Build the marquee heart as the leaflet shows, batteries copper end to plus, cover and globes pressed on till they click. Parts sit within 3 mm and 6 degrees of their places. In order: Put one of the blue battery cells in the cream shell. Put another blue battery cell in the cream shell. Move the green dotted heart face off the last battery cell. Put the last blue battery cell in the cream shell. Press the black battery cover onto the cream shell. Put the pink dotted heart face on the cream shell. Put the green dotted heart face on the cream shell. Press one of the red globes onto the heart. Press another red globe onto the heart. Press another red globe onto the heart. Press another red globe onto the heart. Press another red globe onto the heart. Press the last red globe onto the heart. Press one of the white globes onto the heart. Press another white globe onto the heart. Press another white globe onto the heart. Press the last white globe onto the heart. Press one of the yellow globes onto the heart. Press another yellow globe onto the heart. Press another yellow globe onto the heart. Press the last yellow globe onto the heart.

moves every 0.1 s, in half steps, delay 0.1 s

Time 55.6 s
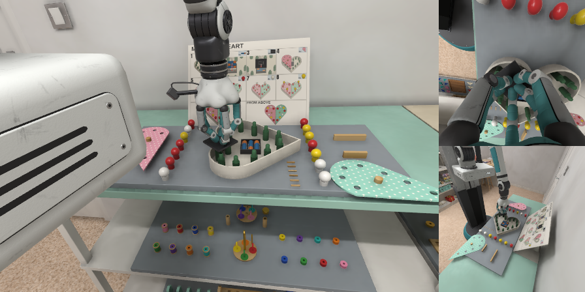C531 R496569380500600499584501554007t500488645i517495645m507509645r495510644l480494645e476417335

R568508547502584500500
R558514540500572498500
R538520525500546498500t500526480m483471472r515471473l537507472
R516524510502520500500
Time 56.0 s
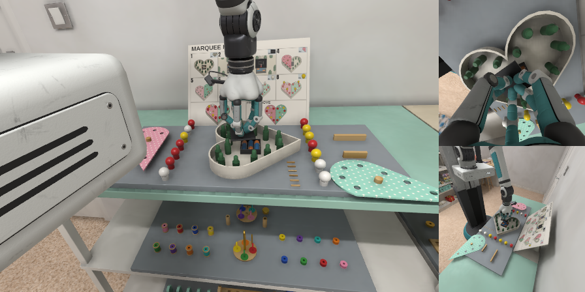C531 R510571390500600499600500495007t500488645i517495645m507509645r495510644l480494645e483425339

R504516499502506500500
hold
R500498498i465509473m484471473r514471474
hold
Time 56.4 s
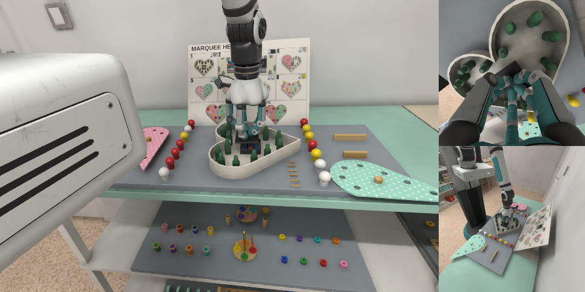C531 R512575391500600500599500486007t500488646i517495645m507509645r495509644l480494645e485428341

hold
hold
R509510495500498498500
R517524491
R515530492m485471474
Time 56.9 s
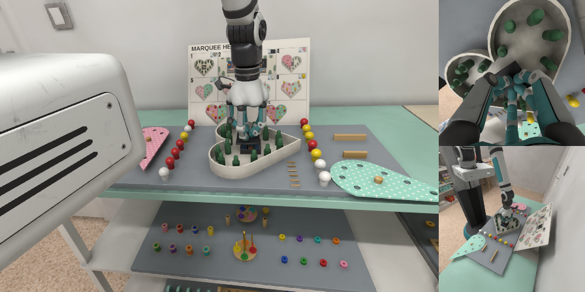C531 R513575391500600500599500486007t500488646i517495645m507509645r494509644l480493645e485428341

R505530495
R500528498
R500526498i466511472m479472470r519472471l535512472
R501526496
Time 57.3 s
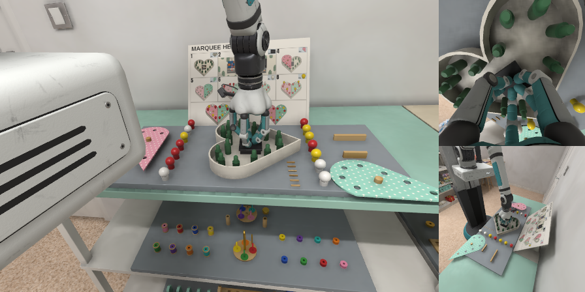C531 R515581391501600500599499487007t500488645i517495645m507509645r494509644l480493645e487432343

R501524496
R501512496
R501500496
R501494496
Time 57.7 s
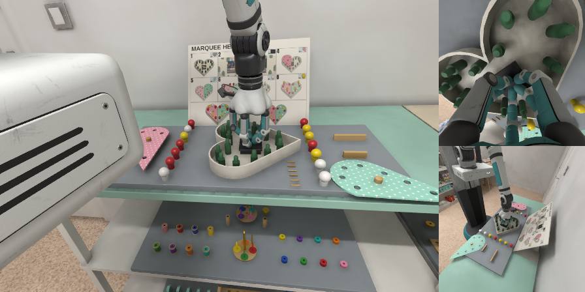C531 R515581391500600500599500487007t500489645i517496645m506510645r495510644l480494645e487433343

R501488496
hold
hold
hold
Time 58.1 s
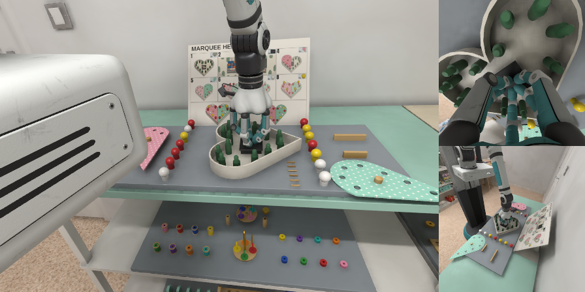C531 R515580390501600499599499486007t500488645i517496645m506510645r495510644l480495645e487432342

hold
hold
hold
R500498498t500522485i470509478m482475476r517475477l531509478
R500502498t500510495i486504493m492488492r508488492l514504493
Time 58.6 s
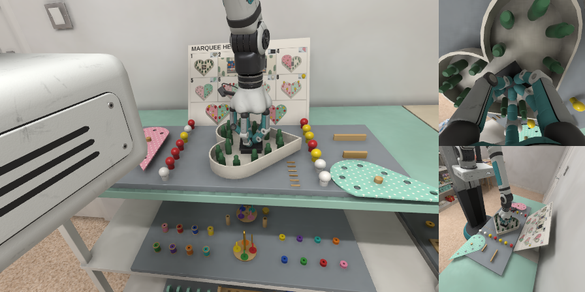C531 R515580391501600500599499487007t500488645i517496645m506510645r495510644l480495645e487431342

Rt500499500i499500500m499500500r500499500l501500500
R500498498i501500500m500501500r500500499l500500499
Rm500500499r500500499l500500499
Rt500500499i500500499m500500499r500500499l500500499
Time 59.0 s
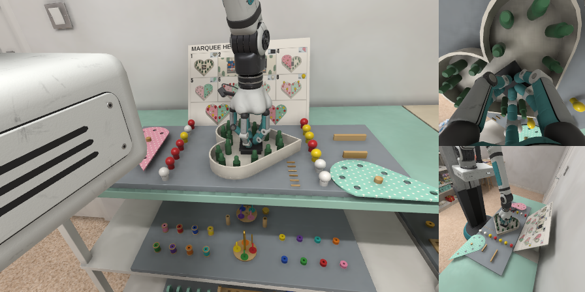C531 R515580391501600500599499487011t500486646i519495646m508512646r493512645l478493646e487432343

Rt500498499i501500499m501501499r499501499l499500499
Rt500492500i506498500m505506500r495506500l495498500
Rt500487500i511496500m509511499r491511500l490497500
Rt500490501i509496501m508510500r491510501l491497501
Rt500494501i505497501m505506501r494506502l495498501
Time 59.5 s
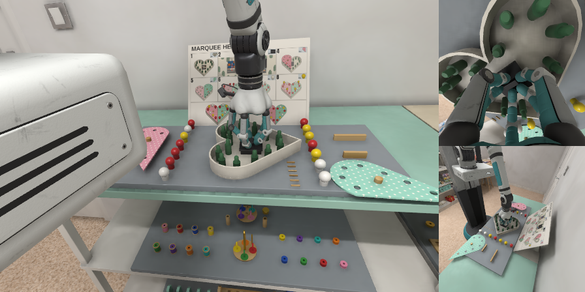C531 R515581391501600500599499487024t500479645i524493645m511516645r490516645l474492645e487432343

R500494498t500500501i499499501m500500502r499500502l501500501
R496472499t500503501i495501501l506501501
R488450500i492503500m498497500r502497500l509502500
R454448507500506500500t500504500i495502500m497496500r503496500l505501500
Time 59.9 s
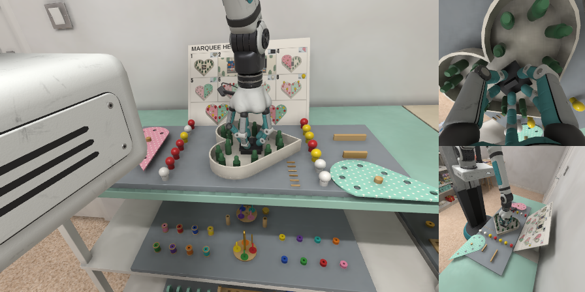C531 R515578391501600500599499487035t500475646i527491647m515521647r485521647l470491647e486430342

R421460512500512500500i495502500l506502500
R401474517500516500500t500504498i494502497m496494497r504495497l506502497
R395486518500516500500t500514493i480506489m488483489r512484489l520507489
R395496518500516502500t500500501i499500500m500499500r500499500l502501500
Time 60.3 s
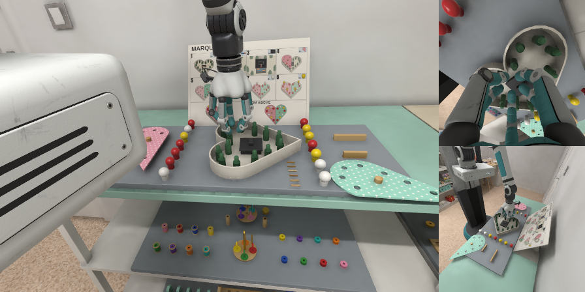C531 R500570393501600500598499479026t500479646i521493646m512517646r487517646l478493647e477423341

R395498518500516502500t500502499i496501498m497496498r502496498l504501498
R395498518500516502500t500492504i509497505m506508505r495508505l492497505
R395498516500516502500
R397498515500516502500
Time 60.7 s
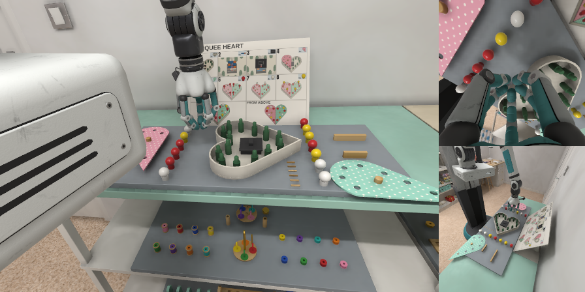C531 R477569398501600499595499468015t500483645i514495643m509512644r491512643l485495643e464421343

R397500517500516502500
R395502518500516502500i501500501l499500501
R397504517500516502500
R409508515502514502500
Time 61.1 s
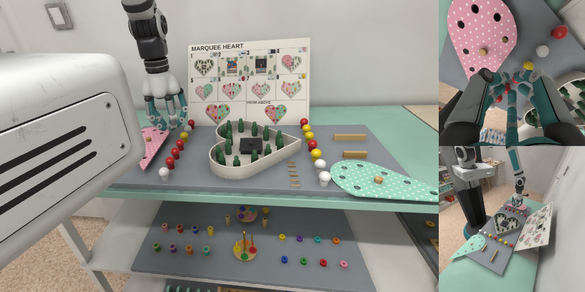C531 R454570402500600499590499456026t500479647i520493646m512517646r488517646l480493646e452422346

R427514511502512502500
R456518504
R482518501500504500500
R496512499
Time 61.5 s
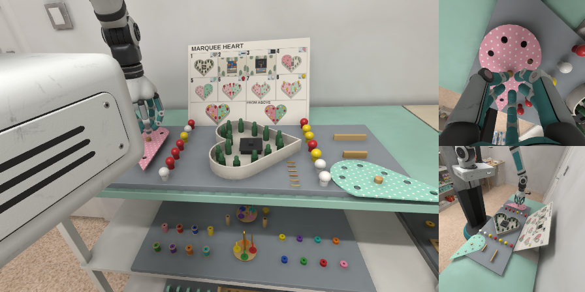C531 R439572405500600500586500449026t500479647i520493647m512517646r488517646l480493647e443425348

hold
hold
hold
hold
R502512498
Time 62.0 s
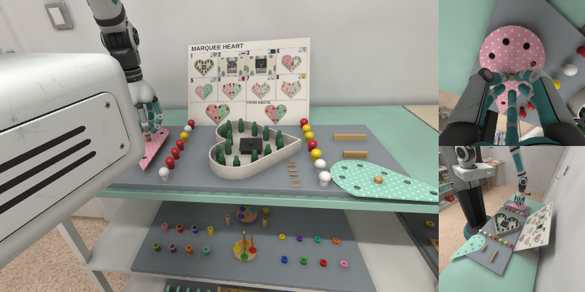C531 R438575405500600500586499448026t500479647i520493647m512517646r488517646l480493647e443427349

R502526498
R502530498
R502526498
hold
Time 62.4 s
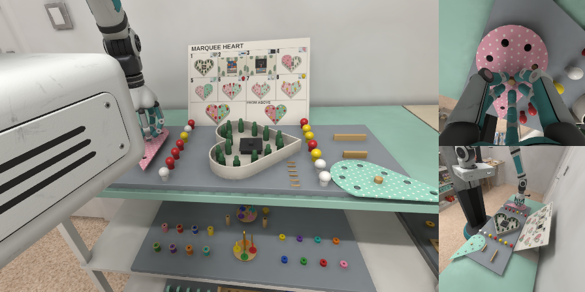C531 R438578405500600500586500448026t500479647i520493647m512517646r488517646l480493647e443430351

hold
R499502496t500503500i497501500m498498500r501498500l503501500
Rt500505500i495502500m497496500r502497500l505501500
Rr502496500l505501500
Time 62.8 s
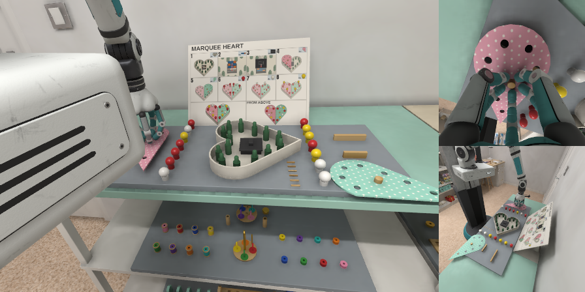C531 R438581405500600500586500448024t500480647i519494647m512516647r488517646l481494647e443431352

R502502498t500505500i495501500m497496500r502496500l505501500
Rt500505500i495501500m497496500r502496500l505502500
Rt500505500i495501500m497496500r503496500l505502500
Rt500499500i495501500m497496500r503496500l500500499
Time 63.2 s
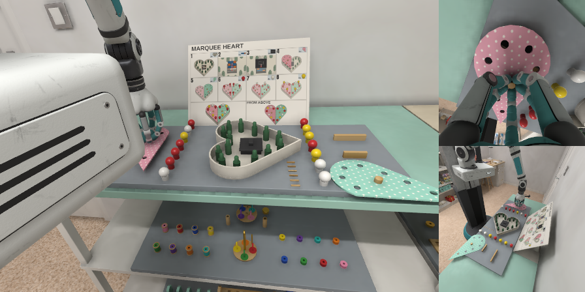C531 R438581405500600500586500448014t500486647i514496647m509512647r491513647l486495647e442431352

Rt500502499i498501499m498498499r501499499l503501499
Rt500505497i493502496m496494496r504495496l507502496
Rt500510495i490504493m494492493r507492493l513504493
hold
Rt500508496m494492494
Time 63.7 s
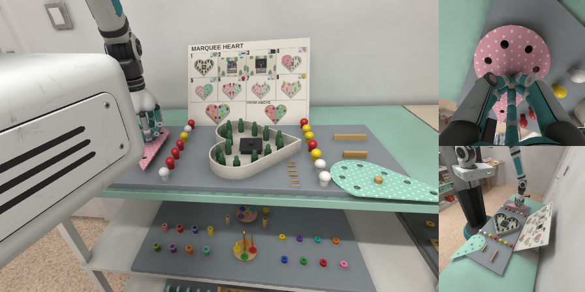C531 R438581405500600500586500448011t500487646i512496646m507511646r492511646l487496646e442431352

Rm494491494l511503494
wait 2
R505476493500496500500
R515450490500492500500
R540436484500476500500
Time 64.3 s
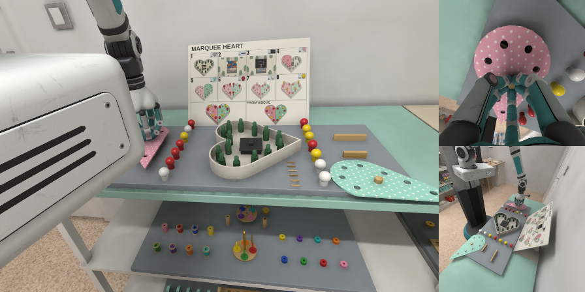C531 R439578405500600500587500450011t500487646i512496646m508511646r492511646l487496646e443430351

R569442474500458500500
R588460467500446500500
R596478464500440500500
R600492463500436500500
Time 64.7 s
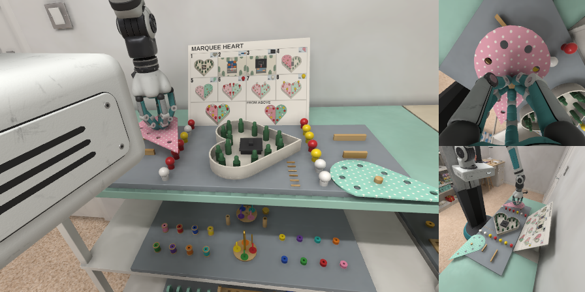C531 R454568399500600500598500480011t500487646i512496646m508511646r492511646l487496646e450420344

R599498461500436498500
R599498461500436498500
R600496463500436500500
R599498461500436500500r505492495
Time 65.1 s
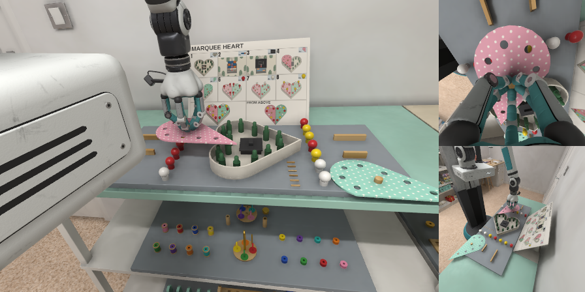C531 R472567393500600500598500521011t500487646i512496646m508511646r492511646l487496646e462417340

R599500461500436498500
R600500463500438498500
R598500463500438498500
R588502467500444498500
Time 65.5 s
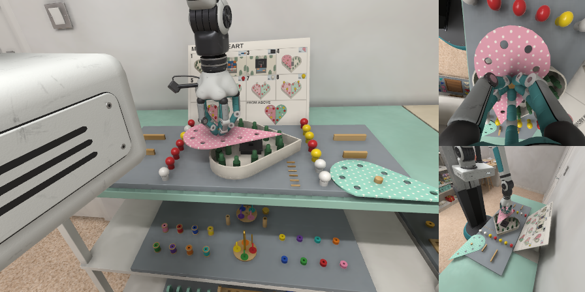C531 R496568384499600500574500567011t500487646i512496646m508511646r492511646l487496646e474417336

R573506471500454498500
R546512481500470498500
R523514491500484498500
R508508497
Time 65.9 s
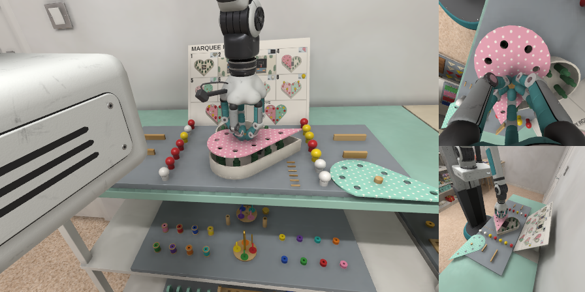C531 R510570379500600500551500586011t500487646i512496646m508511646r492511646l487496646e483419334

R502502498
hold
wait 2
R500506498498502500500
R497516496496504503500
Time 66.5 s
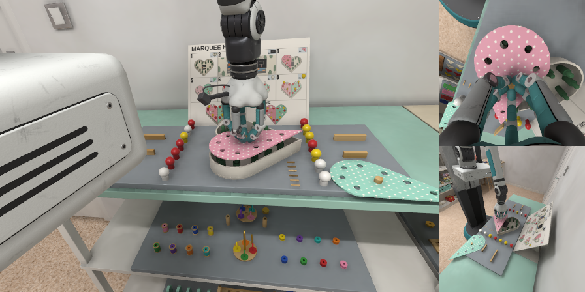C531 R510571379500600500550500587011t500487646i512496646m508511646r492511646l487496646e483420335

R497520496496504503500
R500518498
R500514498
R500512498
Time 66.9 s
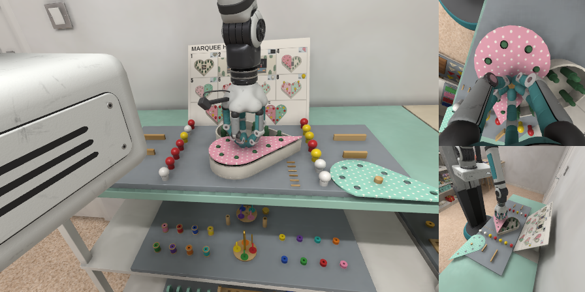C531 R510574379499600498552503585011t500487646i512496646m508511646r492511646l487496646e485423337

R500508498
hold
Ri490502495m495492495r505491495l511502494
hold
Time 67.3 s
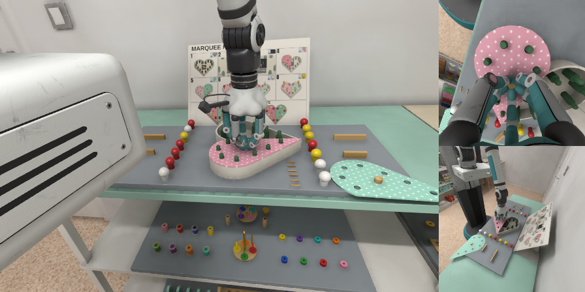C531 R510576379499600498552502585011t500487647i512496646m508511646r491511646l486496647e485424338

Rt500506497i493502496m496494496r503493496l508502496
Rt500502499i498501499m499498499r501498499l503501499
R500500498t500499500i501500500m500501500r500501500l499500500
Rr500501500
Rt500499500i501500500m500501500r500501500l499500500
Rt500499500i501500500m501501500r499501500l499500500
Rt500497500i503499500m502503500r498503500l497499500
Rt500493500i508498500m505506500r496506500l493498500
Rt500492500i509497500m505506500r495507500l492497500
Rt500492500i509497500m505506501r495507501
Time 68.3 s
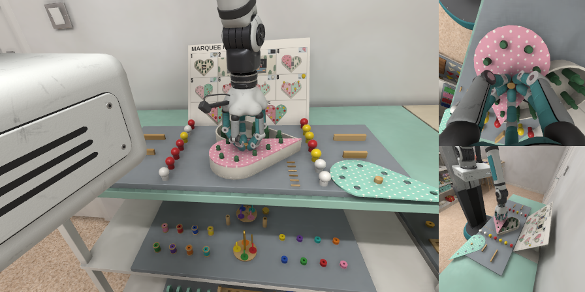C531 R510576379499600498552502585020t500482646i516495646m510514646r489515646l482494646e485424338

R501496496i503499501m503505501r496506501l495498500
R509480493t500498500i500500501m502502501r499503501l499499501
R521464489t500501500i499501500m499499500r501499500l501500500
R551468476500502500500t500506498i494502497m496494497r505494497l507502497
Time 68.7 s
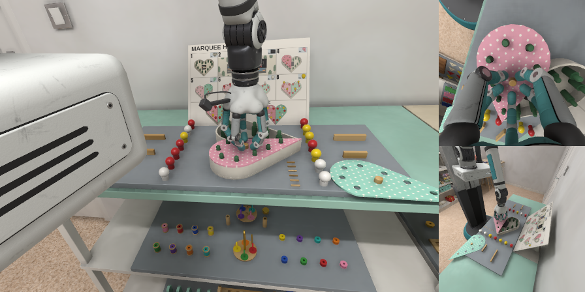C531 R510575379499600498552502585033t500476646i522493647m514519646r485521646l477492646e485423337

R582482466t500503500i499500500m499498500r501498500l502501500
R597494459502504500500t500501500i499500500r500499500l501501500
R597498457t500502500i496501499m498497499r502497499l504501499
R595498458t500500501i501500501m500501501r500499501l500500501
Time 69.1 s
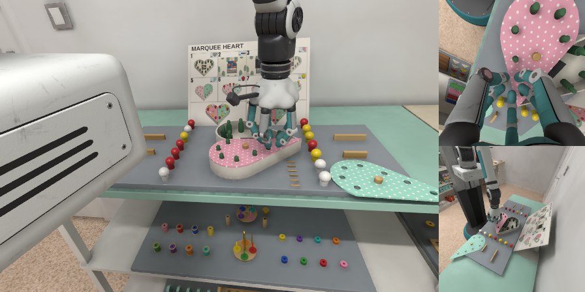C531 R525571372499600498554502584026t500479646i519494646m512516646r487518646l480493646e492422331

R595498458500504498500t500502499i497501499m498498499r502498499l503501499
R595498458t500499500i503499501m501502501r499501501l498500501
R595500458500504498500
R595498460t500498501
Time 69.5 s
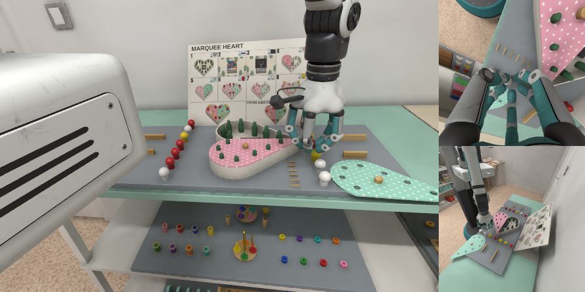C531 R548571362499600499556501583023t500480646i518494646m511516646r488516646l482494646e502425324

R593500460502502500500
R593504460502504500500
R591512458
R576522467500502498500
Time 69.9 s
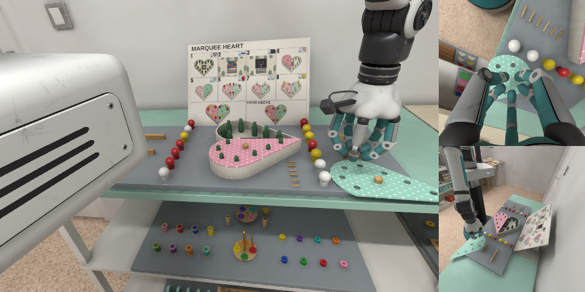C531 R569572354499600500558501582026t500479647i520493646m512516646r488517646l481494646e512431318

R557530475500502498500
R530530485
R511526492
R500514498
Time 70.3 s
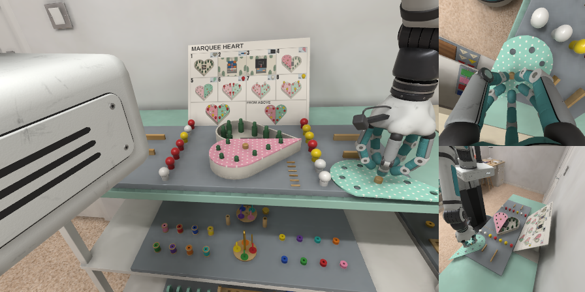C531 R580578349499600500559501581026t500479647i520493646m512516646r488517646l480494646e519440316

hold
hold
hold
hold
R498496500
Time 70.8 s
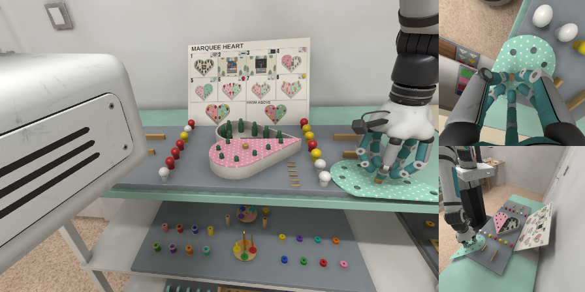C531 R580579349499600500559501581026t500479647i520493646m512516646r488517646l480494646e520441316

R496496501
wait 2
R498498500
hold
R498506498
